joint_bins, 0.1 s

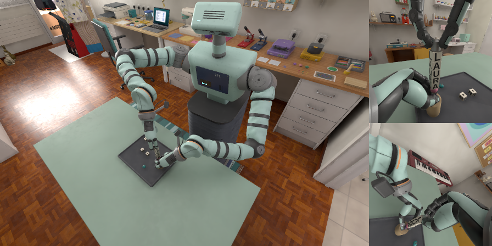R joints 110 49 -84 94 102 -62 51, 576 -12 178, -1 -1 -100, 76 64 -1, 7, tips 13 30 104, 18 49 105, 4 49 105. L joints 52 27 -31 97 63 -68 79, 581 -14 65, -7 -71 -71, -100 9 0, 6, tips 13 -29 104, 18 -46 105, 4 -47 105. Torso joints 178. Base. Camera 819 331 718, -55 -42 -73, -57 82 -5

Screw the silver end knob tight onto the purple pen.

142 119 113 129 126 109 188 0 128 128 128 128 128 128 128 128 128 128 128 128 128 128 128 128 0 128 128 128 128 128 128 128 128 128 128 128 128 128
